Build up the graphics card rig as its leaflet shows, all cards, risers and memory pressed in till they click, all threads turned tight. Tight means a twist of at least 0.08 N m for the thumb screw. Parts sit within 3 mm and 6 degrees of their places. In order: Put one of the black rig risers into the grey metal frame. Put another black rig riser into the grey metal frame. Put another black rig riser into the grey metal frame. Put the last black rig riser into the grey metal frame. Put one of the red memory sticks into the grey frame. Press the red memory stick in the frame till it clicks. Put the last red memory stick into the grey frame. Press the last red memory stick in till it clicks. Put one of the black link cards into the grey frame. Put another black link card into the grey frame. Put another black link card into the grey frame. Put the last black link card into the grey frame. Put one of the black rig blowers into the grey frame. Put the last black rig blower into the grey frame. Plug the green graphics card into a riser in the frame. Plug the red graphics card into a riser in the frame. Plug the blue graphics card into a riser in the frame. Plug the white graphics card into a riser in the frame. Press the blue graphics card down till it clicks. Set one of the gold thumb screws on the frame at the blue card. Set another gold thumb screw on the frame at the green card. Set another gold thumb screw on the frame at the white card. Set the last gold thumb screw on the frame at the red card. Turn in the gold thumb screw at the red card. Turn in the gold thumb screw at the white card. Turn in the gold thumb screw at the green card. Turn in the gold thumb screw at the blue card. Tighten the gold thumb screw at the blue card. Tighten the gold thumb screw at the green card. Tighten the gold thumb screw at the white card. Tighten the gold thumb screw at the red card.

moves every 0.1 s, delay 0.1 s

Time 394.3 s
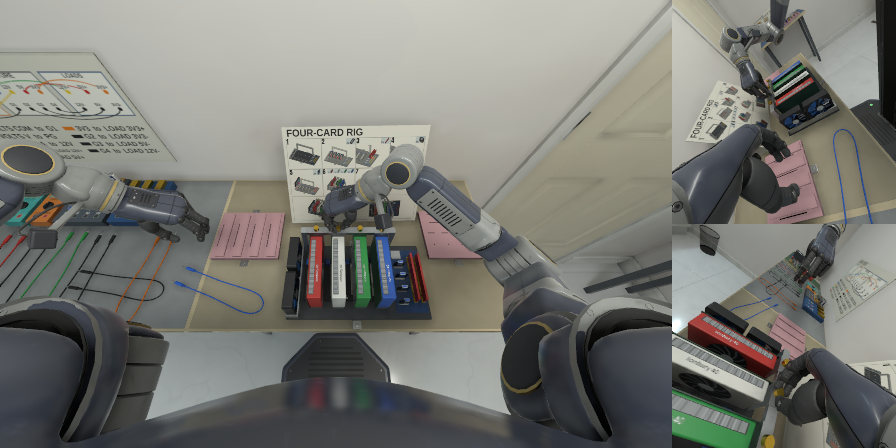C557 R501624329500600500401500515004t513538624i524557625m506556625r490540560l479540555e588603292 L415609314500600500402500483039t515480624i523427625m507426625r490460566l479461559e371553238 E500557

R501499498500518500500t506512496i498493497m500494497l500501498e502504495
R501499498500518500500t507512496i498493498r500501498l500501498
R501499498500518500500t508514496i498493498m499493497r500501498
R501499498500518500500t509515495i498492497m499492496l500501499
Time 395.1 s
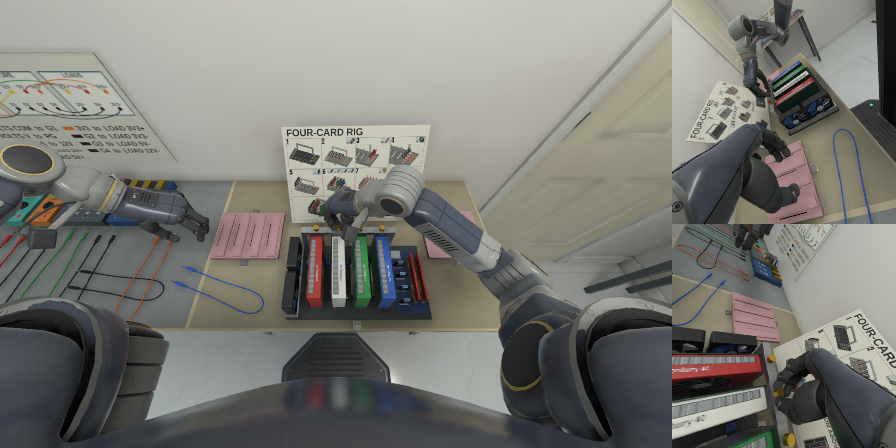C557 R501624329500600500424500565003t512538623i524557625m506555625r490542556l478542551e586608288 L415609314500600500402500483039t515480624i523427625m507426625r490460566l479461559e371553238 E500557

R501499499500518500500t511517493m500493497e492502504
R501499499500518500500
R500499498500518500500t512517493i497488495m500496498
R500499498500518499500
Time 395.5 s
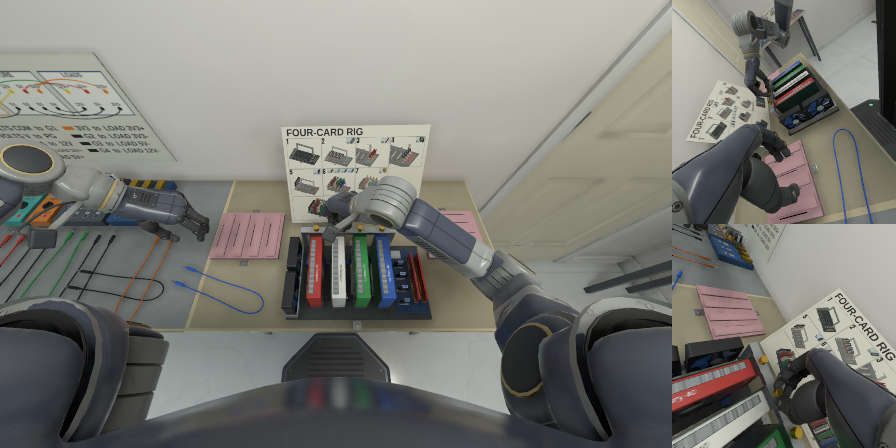C557 R501624329499600500445500584000t511539623i524558625m506551623r489543556l478542551e582610289 L415609314500600500402500483039t515480624i523427625m507426625r490460566l479461559e371553238 E500557

R500499498500517499500t514517494m500498499
R500499498500511500500
hold
hold
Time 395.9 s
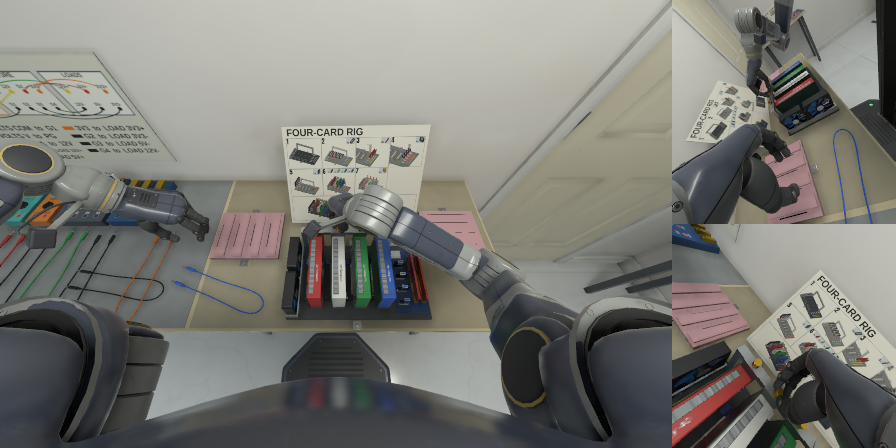C557 R501624329500600500466500594001t512539623i524557625m506553623r489543556l478542551e577611290 L415609314500600500402500483039t515480624i523427625m507426625r490460566l479461559e372553238 E500557

hold
Rt507509497i498494498m500498499
R500498500t499500500i500499500m500499500
Rt500498500i500501500m500502500
R500496499t500498500i500503500m500503500
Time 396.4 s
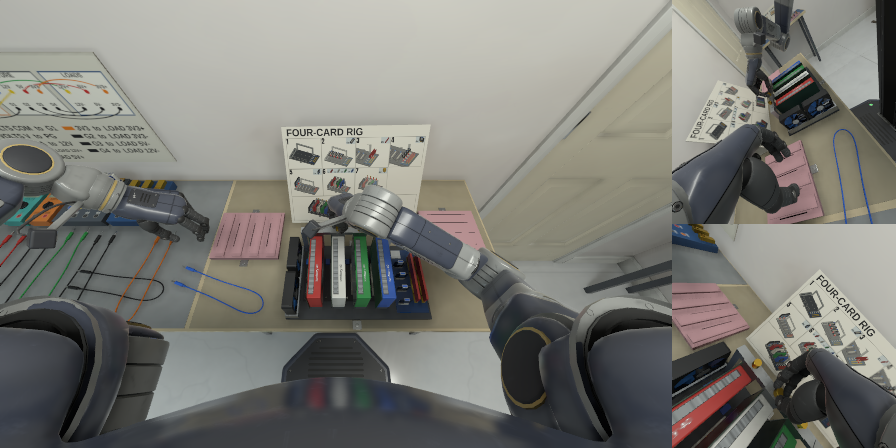C557 R501624329500600500466500594003t512538624i525558626m506553624r489543556l478542551e577611291 L415609314500600500402500483039t515480624i523427625m507426625r490460566l479461559e371553238 E500557

R500489498500498500500t501497500i500504500m500505500
R499482498500495500500t502492500i500508500m500509501r500499502l500499501
R498481499500490500500t502492500i499506500m500510501r501496503l501498505e503487512
R497484500500485500500t502494500r500499505l500498503
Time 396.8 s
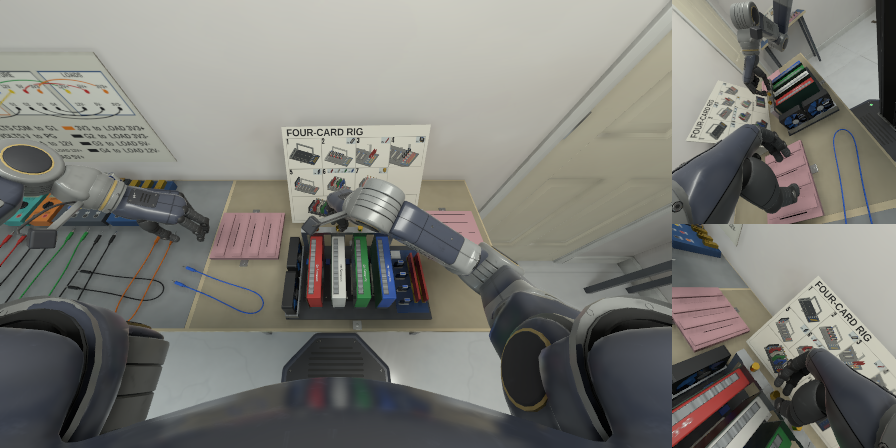C557 R500619329500600500463500593012t512534624i525563626m506558624r490543556l478542551e577609294 L415609314500600500402500483039t515480624i523427625m507426625r490460566l479461559e372553238 E500557

R497489500500483500500r500499503l501498505
R496494500500482500500m501501501r500501505l501499504
R495497499500482500500l501499504
R495498499500482501500t501499501r500501503
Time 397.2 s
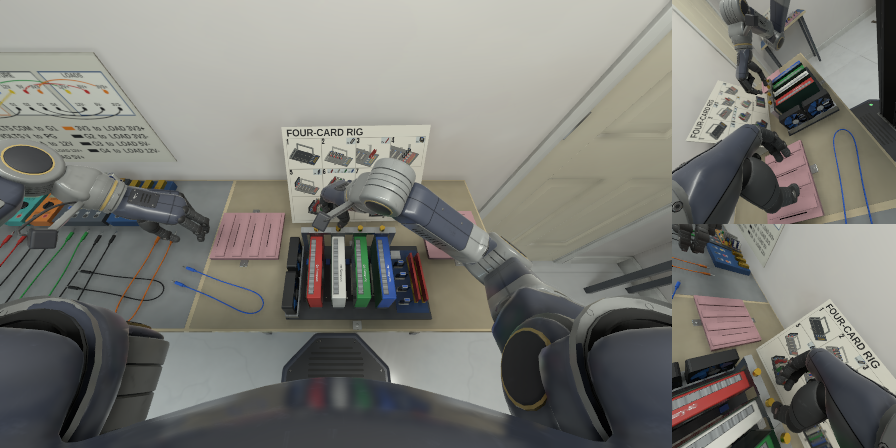C557 R498614329500600500441500581024t514528624i524567626m506566625r490541561l478539557e579605296 L415609314500600500402500483039t515480624i523427625m507426625r490460566l479461559e372553238 E500557

R496498499500482501500r500500502
R496498500500482500500l500500501
R496499500500482500500e504493504
R495499499500482501500r500499501e504493504
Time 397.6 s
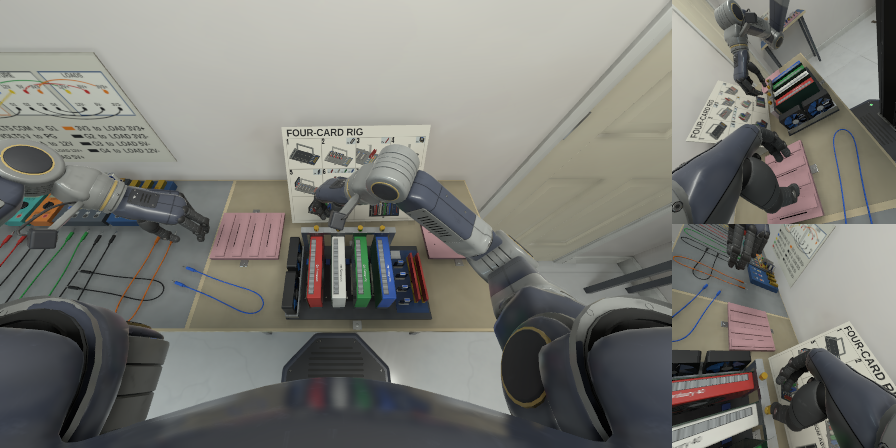C557 R496614329500600500421500561025t515527625i524567626m507566626r490541565l479539559e581603297 L415609314500600500402500483039t515480624i523427625m507426625r490460566l479461559e372553238 E500557

R496498499500483501500
R496498499500483500500
R495498499500482500500
R495499499500482500500
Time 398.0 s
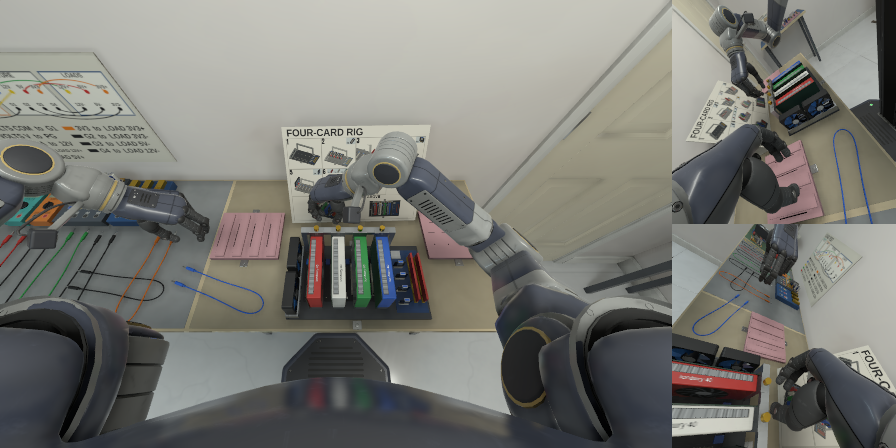C557 R493613329500600500407500537025t515527625i524567626m507566626r490540566l479539560e581600299 L415609314500600500402500483039t515480624i523427625m507426625r490460566l479461559e372553238 E500557

R496499500500482500500
R496498499500482501500
R496498499500482501500
R496498499500482500500
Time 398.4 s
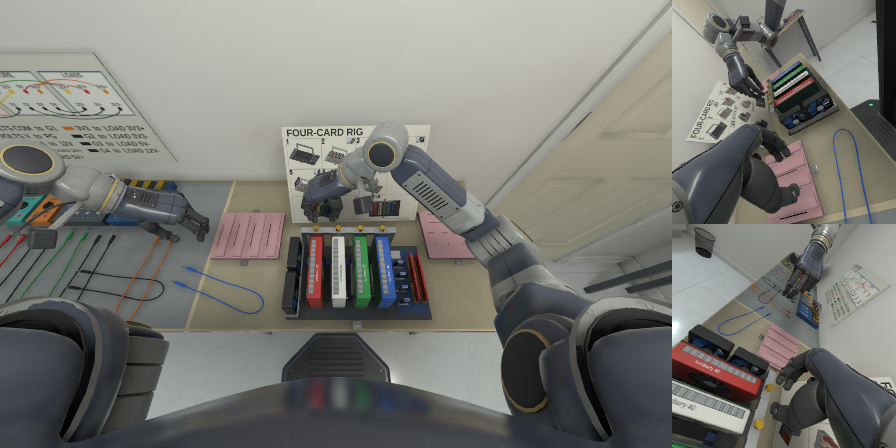C557 R491613329500600500400500510025t515527625i524567626m507566626r490540566l479539560e579598302 L415609314500600500402500483039t515480624i523427625m507426625r490460566l479461559e372553238 E500557

R495499500500482500500
R495500499500482500500
R496503499500482500500e491493508
R496507499500483500500e491494507
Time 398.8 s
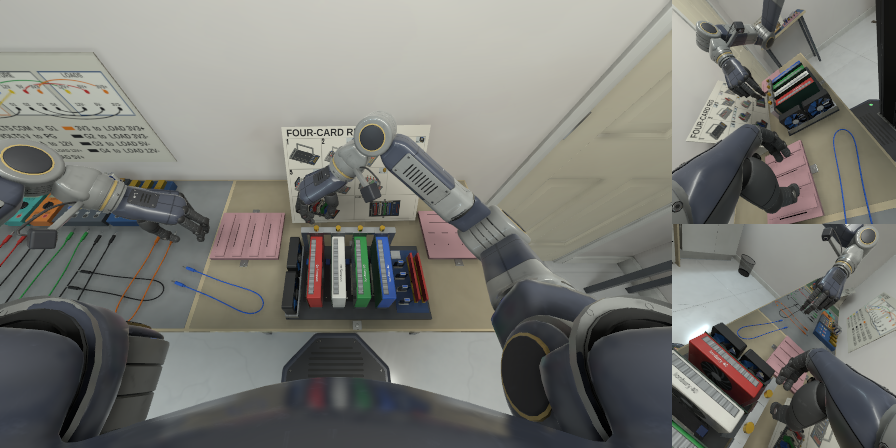C557 R488612329500600500402500482025t515527625i524567626m507566626r490540566l479539560e575595306 L416609314500600500402500483039t515480624i523427625m507426625r490460566l479461559e372553238 E500557

R496514499500484500500e490499504
R497521499500486500500e491503501
R498522499500492500500
R500519500
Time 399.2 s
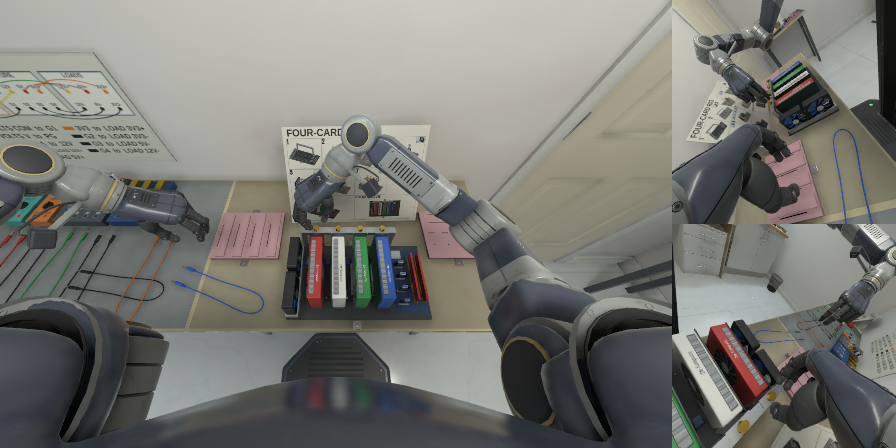C557 R486619329500600499409500458025t515527625i524567626m507566626r490540566l479539560e571594308 L416609314500600500402500483039t515480624i523427625m507426625r490460566l479461559e372553238 E500557

R501511499
R502503499
hold
hold
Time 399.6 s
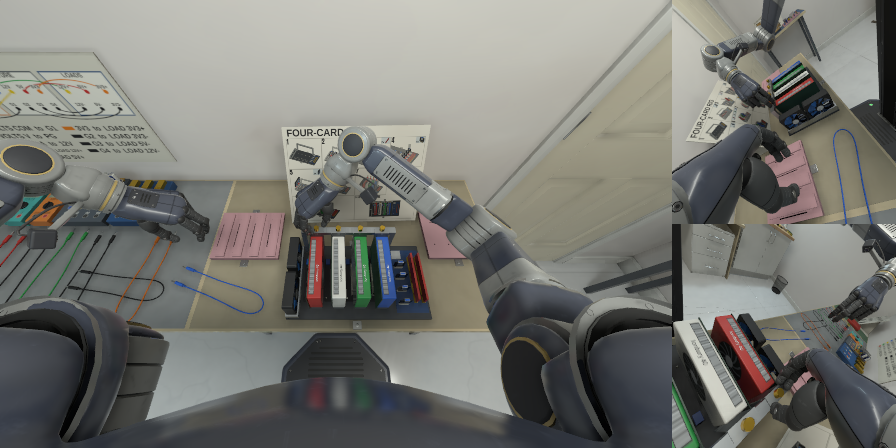C557 R486624329500600499410500456025t515527625i524567626m507566626r490540566l479539560e570596307 L416609314500600500402500483039t515480624i523427625m507426625r490460566l479461559e372553238 E500557

R501499498501500501500t500506500i500495500m500495500
R500499498501499501500i500494500m500494500
Rt500507500i500494500m500494500
Rt500506500i500494500m500494500
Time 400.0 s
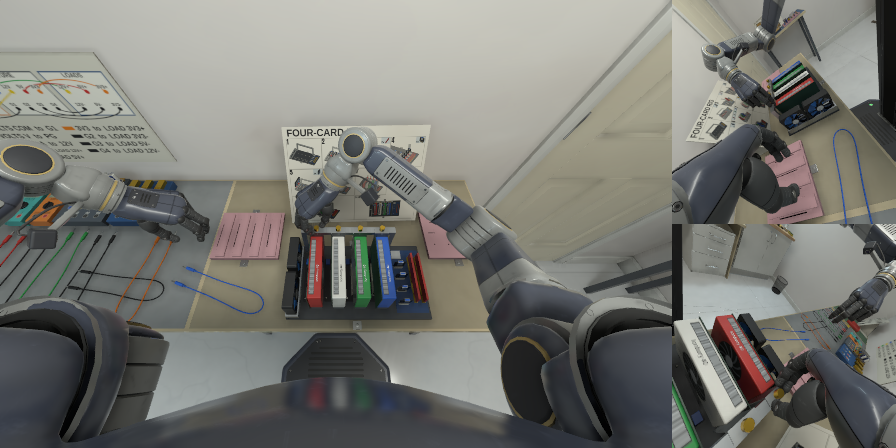C557 R486624329500600500410500456015t515532625i524562626m507561626r490540566l479539560e570597307 L416609314500600500402500483039t515480624i523427625m507426625r490460566l479461559e372553238 E500557

Rt500506500i500494500m500494500
R501500499500502500500t500501500i500494500m500494500
R501500498500508500500t500500499i500498499m500494499
R502500498500514500500t501510497i499495498m499497498l500500499
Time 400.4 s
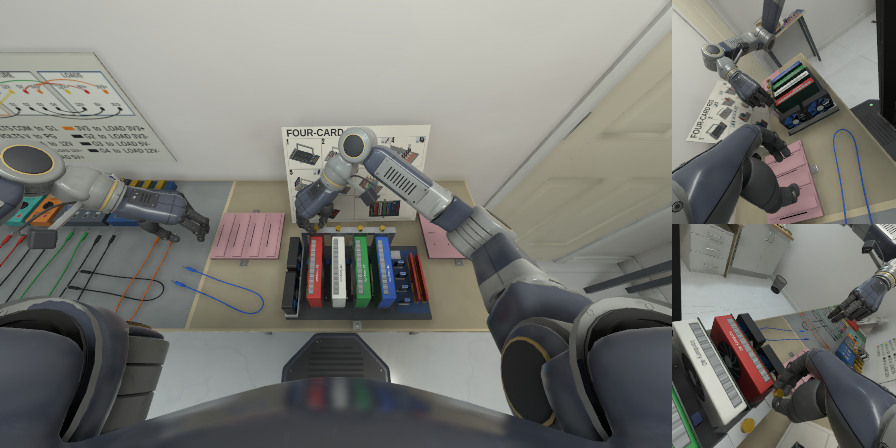C557 R486624329500600500409500458008t515534626i524557626m507556626r490540566l479539560e570597306 L416609314500600500402500483039t515480624i523427625m507426625r490460566l479461559e372553238 E500557

R502500499500518500500t502519494i498493497m499495496r500500497l501500497
R502499499500518500500t503525491i498491496m499491494
R501499499500518500500t503517495i498493498m500494497r500500497e509505493
R501499498501518500500t504515495i498492497r500500497l501501497
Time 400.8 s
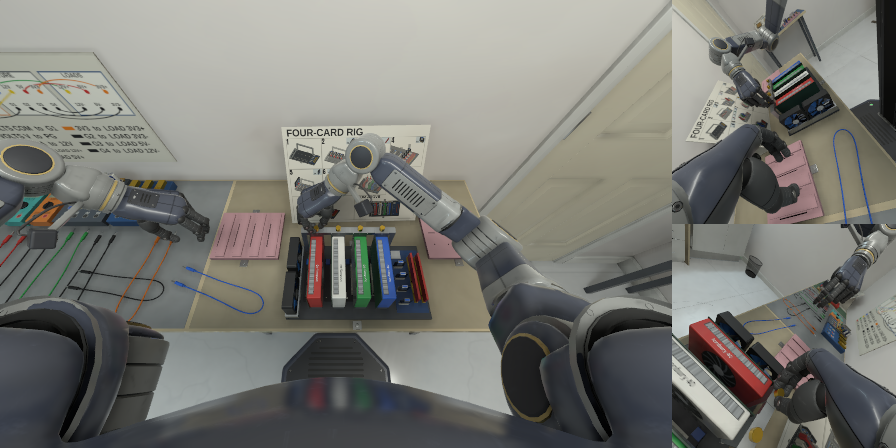C557 R486624329500600500401500483004t513537624i524557625m506555625r490540563l479539557e574600303 L416609314500600500402500483039t515480624i523427625m507426625r490460566l479461559e371553238 E500557

R501499498501518500500
R500499499500518500500t506516495i498491497m499492497r500500497
R501499499500518500500t506515495i498492497m499493496r500500497l500500498
R501499499500518500500l500500498
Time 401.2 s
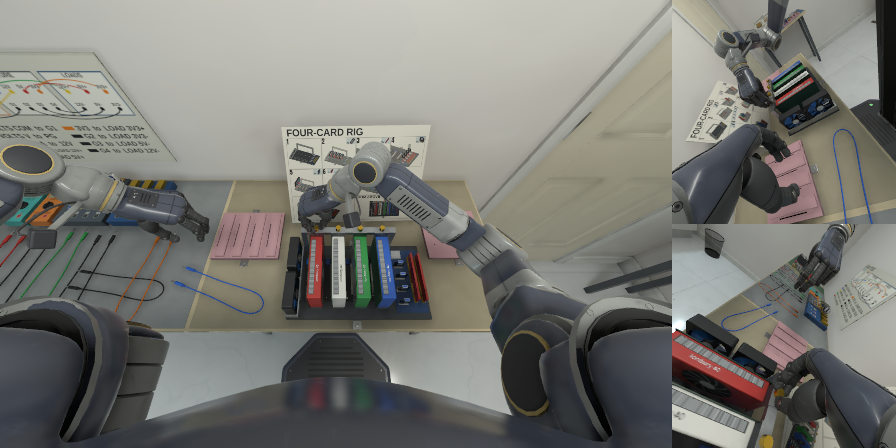C557 R486624329500600500401500511004t512537625i524556625m506555625r490540560l479540554e576603300 L415609314500600500402500483039t515480624i523427625m507426625r490460566l479461559e372553238 E500557

R501499499500518500500t508516494m500492496r500501497l500500498
R501499499501518500500l500501498
R501499498501518500500t509517494e500504497
R501499498500518500500t509518494i497491497m499491496r499501499
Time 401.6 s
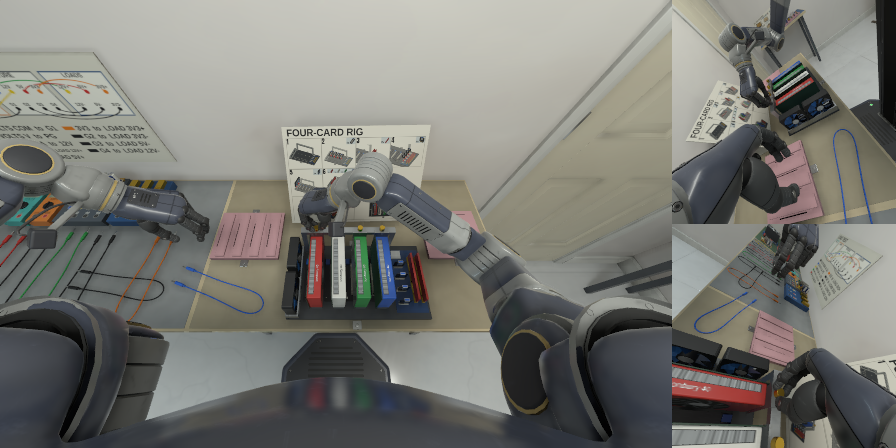C557 R486624329500600501408500538003t511538624i525556625m507556625r490541557l479540552e576606297 L415609314500600500402500483039t515480624i523427625m507426625r490460566l479461559e372553238 E500557

R501499498500519500500t510520492i497490496m499490495l500501499
R501499498500519500500r499501499
R501499499500518500500t512520493r500502499
R501499499500518500500t507519493i497491497
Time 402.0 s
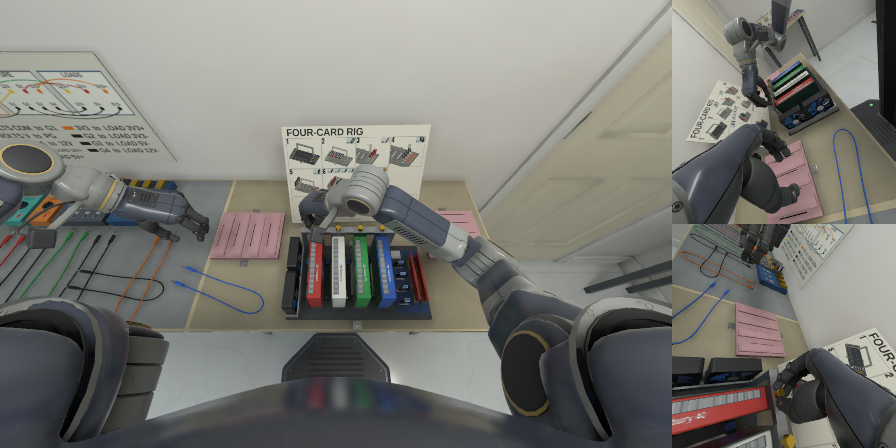C557 R486624329500600500422500562002t510539624i525555625m507556625r490542556l478542551e575608296 L416609314500600500402500483039t515480624i523427625m507426625r490460566l479461559e372553238 E500557

R501499499500518500500
R501499499500518500500
R501499499500519499500e489499505
R501499499500519499500
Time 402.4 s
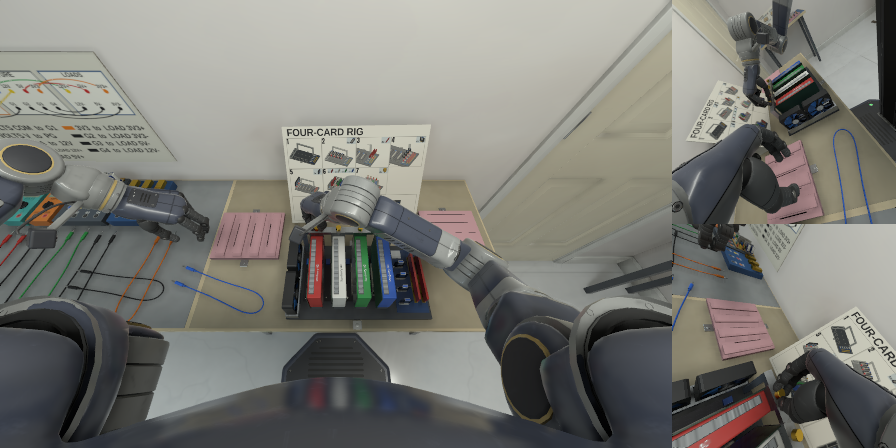C557 R486624329500600500442500581001t507540623i524554625m507556625r490543556l478542551e571610295 L416609314500600500402500483039t515480624i523427625m507426625r490460566l479461559e372553238 E500557

R502499499501518500500t512518494i498493497
R502499498501517500500
R502499498500511499500
Rt514517494m499488495
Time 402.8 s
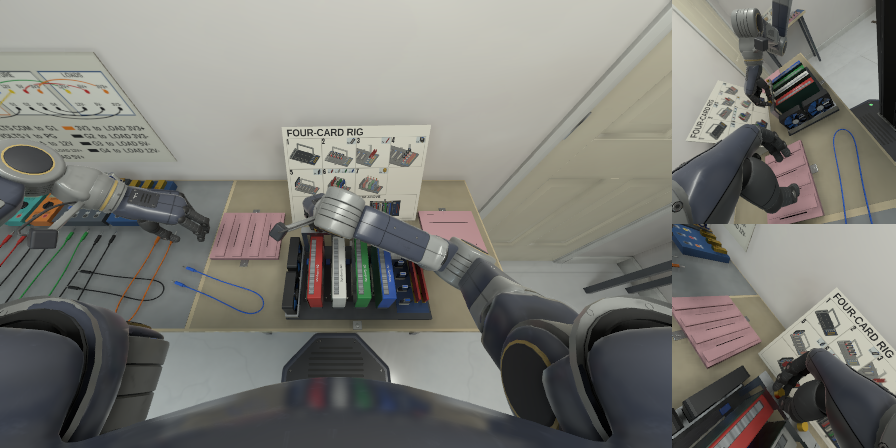C557 R486624329500600501465500594000t507541623i525554625m507556625r490543556l478542551e565610297 L416609314500600500402500483039t515480624i523427625m507426625r490460566l479461559e372553238 E500557

R501499499500500500500
Ri496490496m499487494
hold
Rt510512496i497493497m498490495
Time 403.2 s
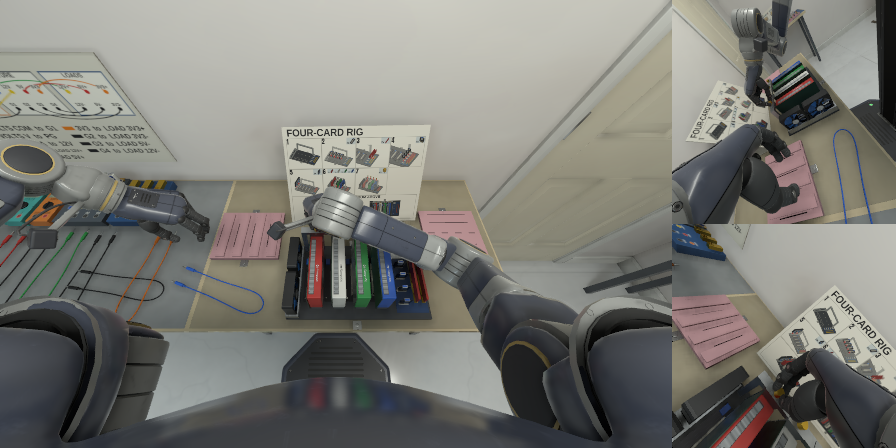C557 R486624329500600500465500594000t507542623i525555625m508556626r490543556l478542551e564610297 L416609314500600500402500483039t515480624i523427625m507426625r490460566l479461559e372553238 E500557

Rt504505499i499497499m499497499
R501498498t501500500i501500500m500501500
R501497499t501499500i501502500m501503500
R501496499t501497500i500503500m501503500
R502489498t501496500i500504500m500504500
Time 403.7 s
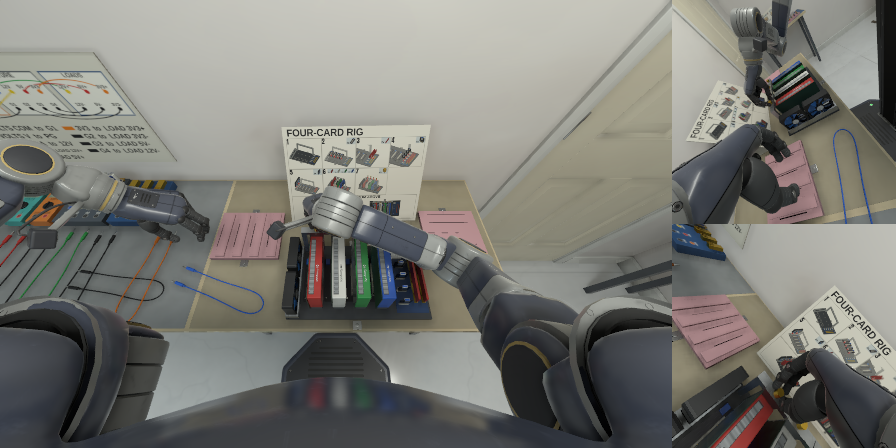C557 R486624329501600500465500594004t506539623i526557626m507558626r490543556l478542551e564610297 L416609314500600500402500483039t515480624i523427625m507426625r490460566l479461559e372553238 E500557

R505482497t505486500i500511499m500511499r500498504l500499503
R515479495t506479501i499519499m499518499
R527479493t506482501i499516500m499515499r500498507l501498506e515495501
R539483490t504489501i498509500r500500504l500499503e524500493
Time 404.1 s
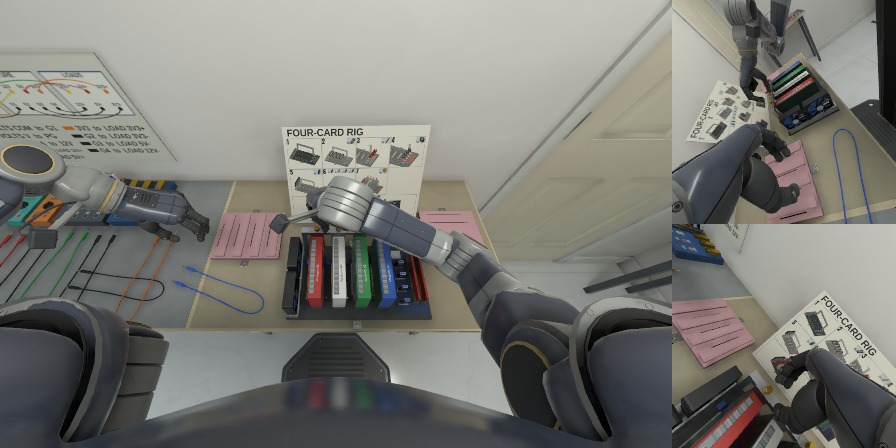C557 R491616327501600501465500594034t512524624i525572625m507572625r490541559l478541553e565608299 L416609314500600500402500483039t515480624i523427625m507426625r490460566l479461559e372553238 E500557

R546487487m500502500r500500502e529505485
R547489486r500500502l500500502
R548490487
R548490487r500500502e534501476
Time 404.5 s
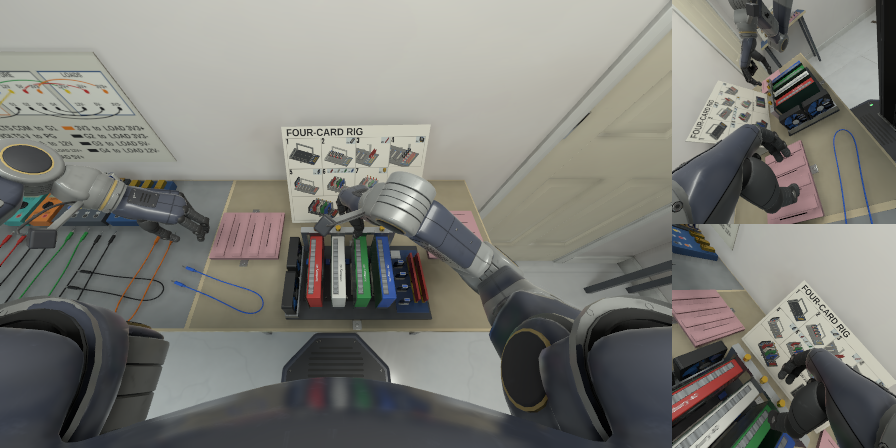C557 R510610322500600501466499594046t514517624i524577625m507577625r490541563l478540557e576609293 L416609314500600500402500483039t515480624i523427625m507426625r490460566l479461559e371553238 E500557

R548489487r500500502l500500502e545489477
R548489487e552480473
R548490486e553477465
R548490486r500499501l501500501e550476454
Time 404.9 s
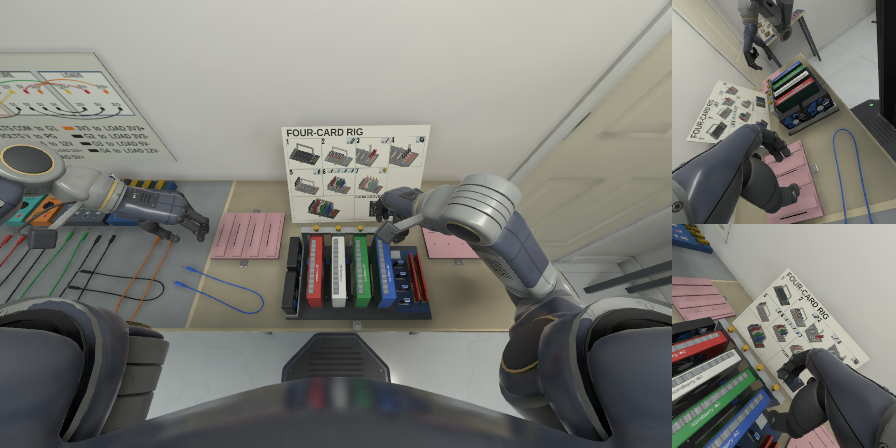C557 R531606317500600501466499594046t514517624i524577625m507577625r490541565l478539559e595606281 L415609314500600500402500483039t515480624i523427625m507426625r490460566l479461559e371553238 E500557

R548490487e539482446
R547489487e521494445
R544490487e508503451
R536492490e502504463
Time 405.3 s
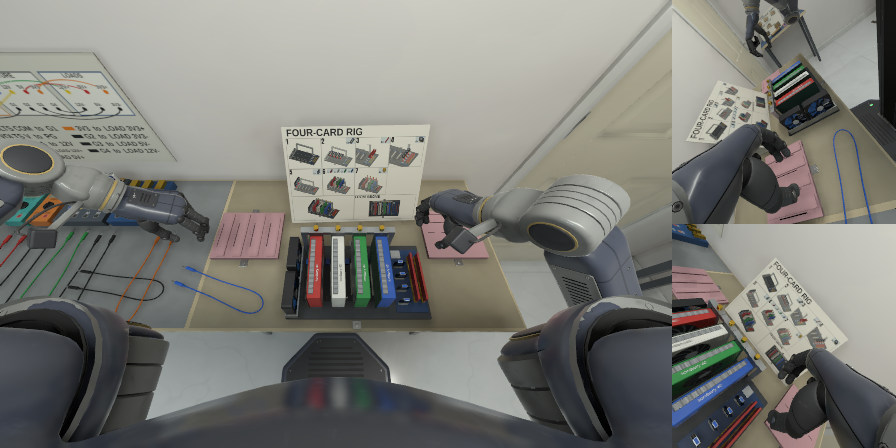C557 R551601311501600501465499594046t514517624i524577625m507577625r490540566l479539560e611600259 L415609314500600500402500483039t515480624i523427625m507426625r490460566l479461559e371553239 E500557

R527494493
R514497496
R504499498
hold
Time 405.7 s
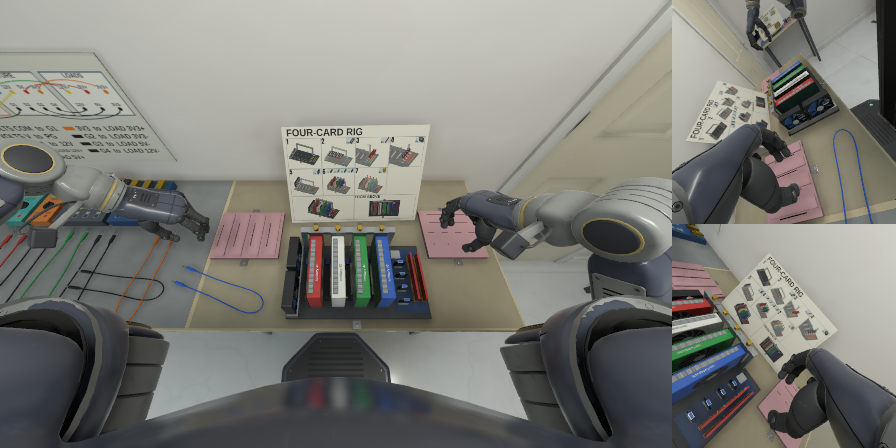C557 R561599309500600501465500594046t514517624i524577625m507577625r490540566l479539560e611601247 L415609314500600500402500483039t515480624i523427625m507426625r490460566l479461559e371553239 E500557

hold
hold
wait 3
R500501499
hold
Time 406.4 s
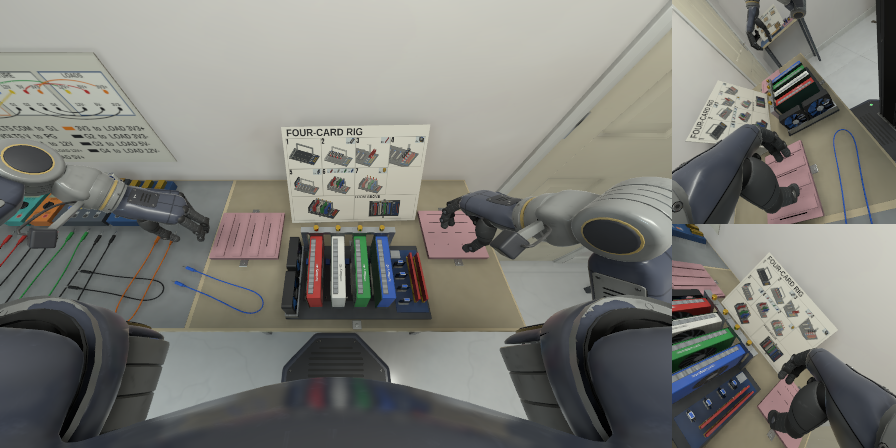C557 R561599309501600500466500594046t514517624i524577625m507577625r490540566l479539560e612601247 L415609314500600500402500483039t515480624i523427625m507426625r490460566l479461559e371553239 E500557

hold
hold
R491501501500494500500t501509500i500492500m500492500
R481503504500488500500t501503500i500499500m500499500
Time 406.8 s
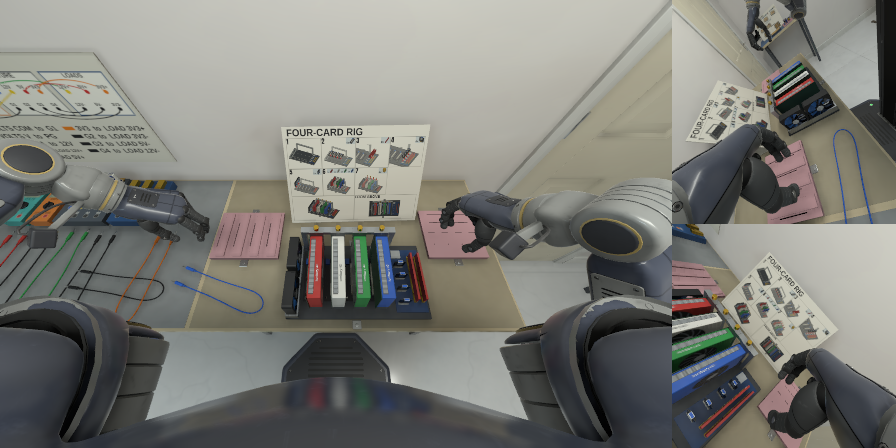C557 R560599309501600500465500593045t514517624i524576625m507577625r490540566l479539560e611601247 L415609314500600500402500483039t515480624i523427625m507426625r490460566l479461559e371553239 E500557

R475504506500484500500t501509499i500496500m500496499r500500498l500500498
R472505507500482500500t500504500i500496500m500495500r500501500l500499500
R471505507500481500500i500496500m500496500
R471505507501481500500t499502500i500496500m500496500r500500501l500500501
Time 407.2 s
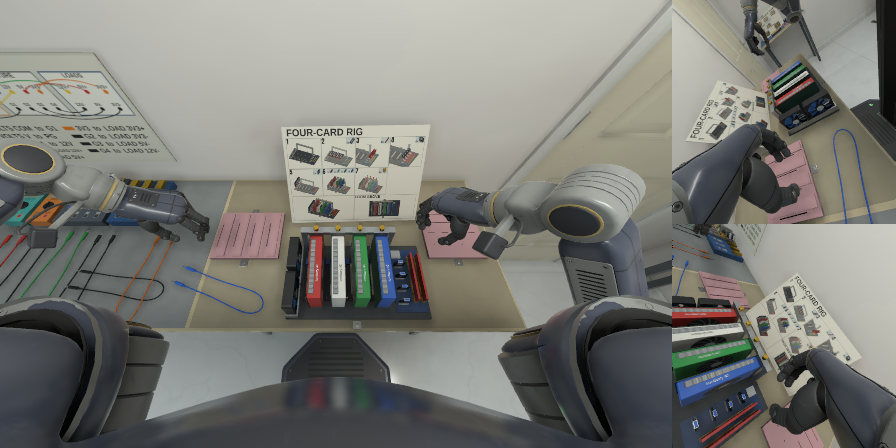C557 R549601312501600500442501581031t515525624i524570625m507570625r490540566l479539559e611601255 L415609314500600500402500483039t515480624i523427625m507426625r490460566l479461559e371553239 E500557

R471505506501481501500t500502500i500499500m500499500
R471505507500481501500t501510498i499495499m500495499r500500498l500501498e495496525
R471505507500481500500t500502500i500499500m500499500r500500499l501500500
R472505507501482500500t500508498i500496499m500496499r500500498l500500499
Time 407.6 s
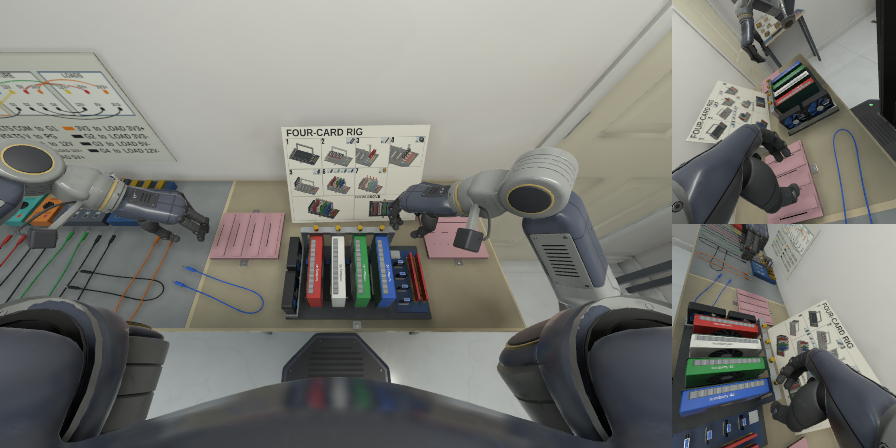C557 R536604316501600500421501561021t516530624i523566625m507566625r490540565l479539559e609600267 L415609314500600500402500483039t515480624i523427625m507426625r490460566l479461559e371553239 E500557

R471505507500482501500t499499500i500501500m499500500r500500501l500500501
R471505507500481501500t500496501i500500501m500500501
R472505507501481500500i500501501
R471505507501482501500t500496501
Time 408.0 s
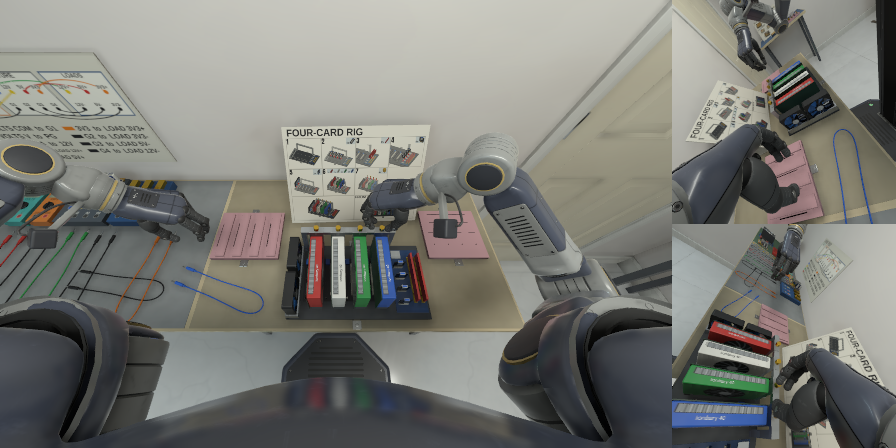C557 R524606319501600500408501539020t515531623i523566625m506566625r490540565l479539559e604598280 L415609314500600500402500483039t515480624i523427625m507426625r490460566l479461559e371553238 E500557

R471505507500482501500
R472505506500481500500e483491527
R472505507500481500500e481490527
R472505507500481501500e478492525
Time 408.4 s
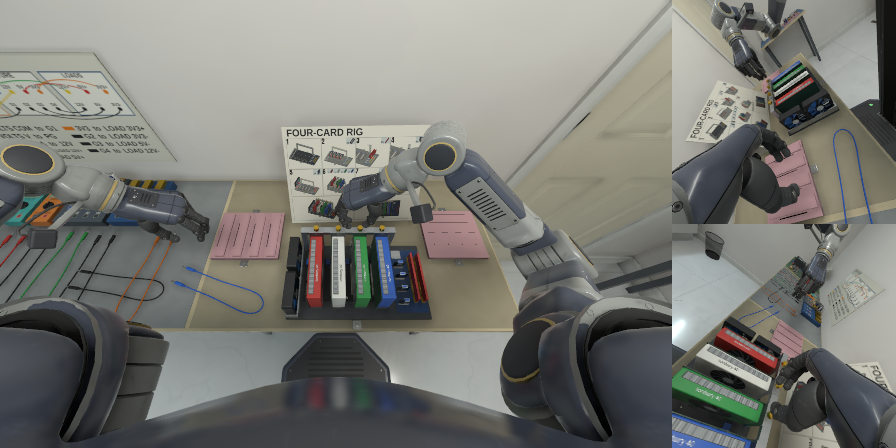C557 R510609323501600501400501507024t515527624i524566625m507566625r490540566l479539559e597595292 L415609314500600500402500483039t515480624i523427625m507426625r490460566l479461559e371553238 E500557

R471505507501482501500
R471505507501482500500
R472505507500481500500
R473507507500482501500
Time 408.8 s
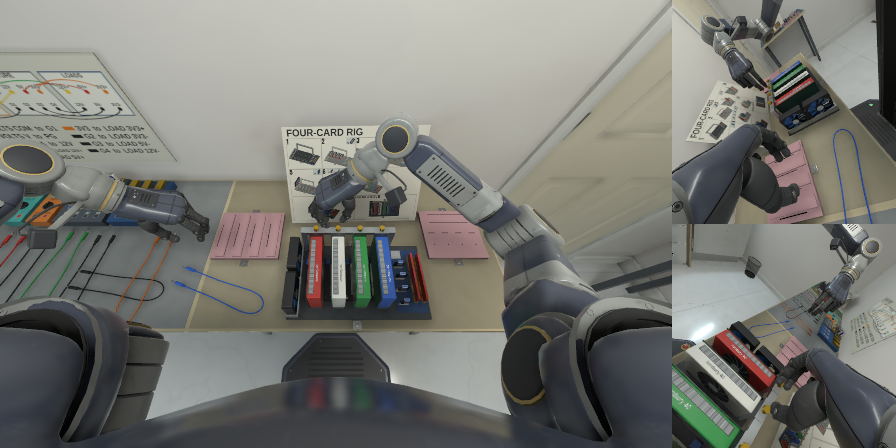C557 R496612326501600501402501478024t515527624i524566625m507566625r490540566l479539559e586591303 L415609314500600500402500483039t515480624i523427625m507426625r490460566l479461559e371553238 E500557

R476515506500484501500
R481524504501487500500
R489526501501492500500
R497521499e497507497
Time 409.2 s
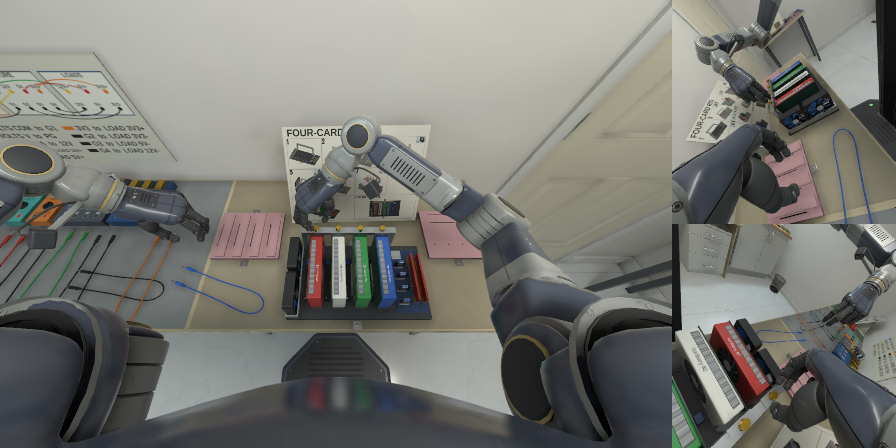C557 R486620329500600501410501457024t515527624i524566625m507566625r490540566l479539560e574590309 L416609314500600500402500483039t515480624i523427625m507426625r490460566l479461559e372553238 E500557

R501511499e502503498
hold
hold
hold
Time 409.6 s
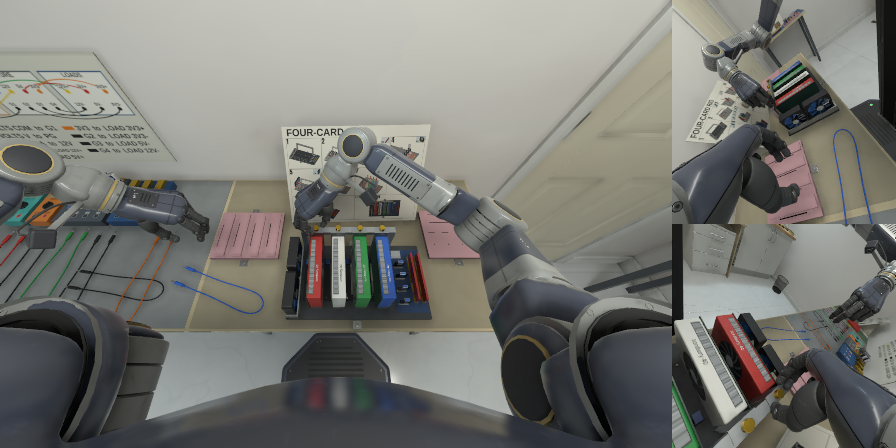C557 R486624329500600501410500456024t515527624i524566625m507566625r490540566l479539559e573592308 L416609314500600500402500483039t515480624i523427625m507426625r490460566l479461559e372553238 E500557

hold
hold
R502500499499500500500t500506500i500495500m500495500
hold
Ri500495500m500494500
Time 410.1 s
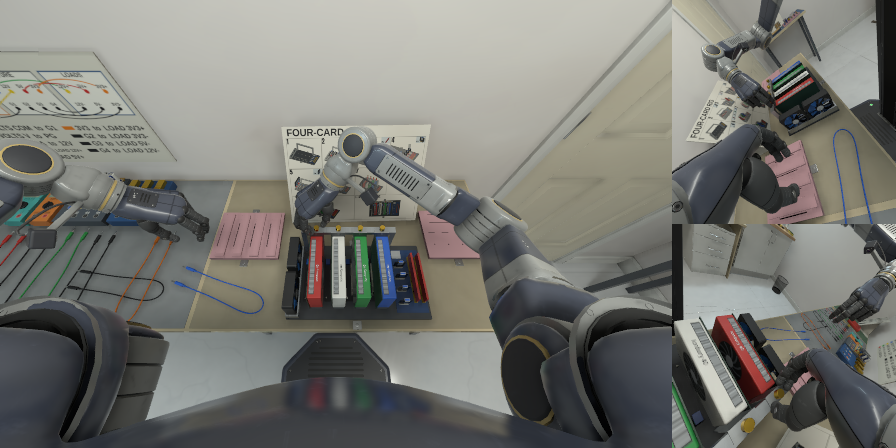C557 R486624329500600500410500456020t515530624i524564626m507564626r490540566l479539559e573592308 L416609314500600500402500483039t515480624i523427625m507426625r490460566l479461559e372553238 E500557

Rt500505500i500495500m500494500
Rt500504500i500495500m500494500
R501499500500501500500t500504500i500494500m500494500
R501499500500506500500t500501500i500498500m500499500
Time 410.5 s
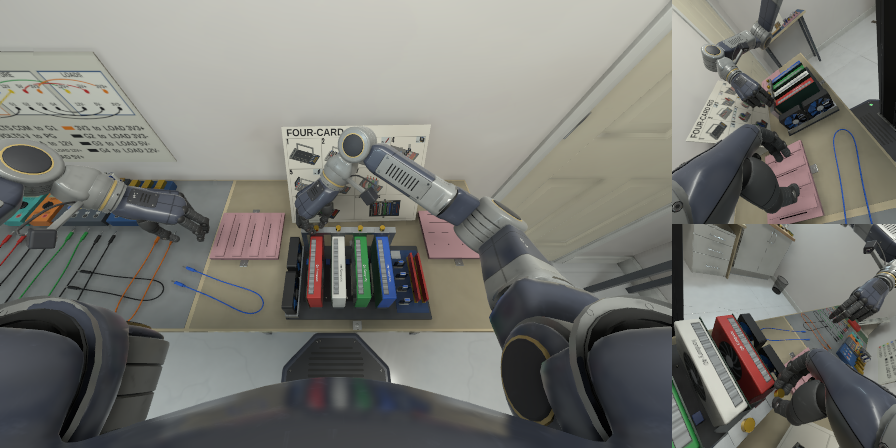C557 R486624329500600500410500456009t515534625i524558626m507557626r490540566l479539559e573592308 L416609314500600500402500483039t515480624i523427625m507426625r490460566l479461559e372553238 E500557

R501500499500510500500t500508497i499496498m499496497r500500499l500500499
R502500499500512500500t501515495i498493497m499494496r500500497l500500497
R502499499500512500500t502521492i498491496m499491495l501500497
R501499499500512500500t503519493i498490496r500500497
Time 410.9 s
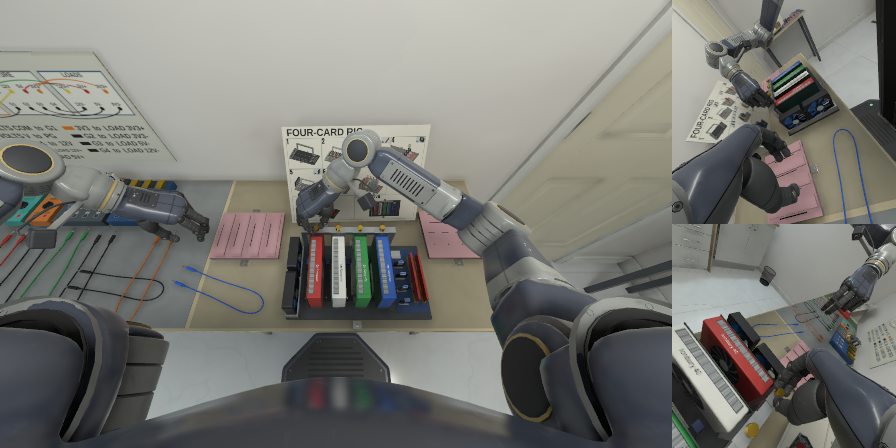C557 R486624329500600500405500470005t515537624i524558625m506555625r490540564l478539558e575594307 L416609314500600500402500483039t515480624i523427625m507426625r490460566l479461559e372553238 E500557

R501499499500512501500i498489496r500500497l501501498
R501499499501512501500l501501498
R501499499501512500500r500500497l500500498
R500499499500512500500r500500497l500500498e505500497
